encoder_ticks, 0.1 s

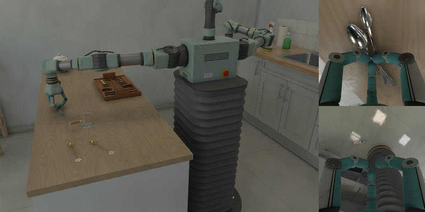R joints 93 67 -80 102 -132 128 -10, 450 -406 1085, -1 -1 -100, -100 0 1, 17, tips 0 -16 133, 14 8 133, -15 8 132. L joints 108 86 -127 29 -103 98 -167, 213 831 978, 0 0 -100, 20 -98 0, 7, tips 0 11 133, 11 -6 133, -10 -6 133. Torso joints 424. Base. Camera -1277 743 1598, 86 -30 -41, -33 -94 -1
3103,2809,1141,3211,543,3510,1930,17,0,-16,133,14,8,133,-15,8,132,3274,3030,608,2382,876,3168,148,7,0,11,133,11,-6,133,-10,-6,133,424,0,0,2048

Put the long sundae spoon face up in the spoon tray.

3102,2809,1141,3212,542,3509,1931,17,0,-16,133,14,8,133,-14,8,133,3272,3029,608,2380,880,3168,147,0,0,8,132,7,-4,133,-5,-3,133,424,0,0,2048
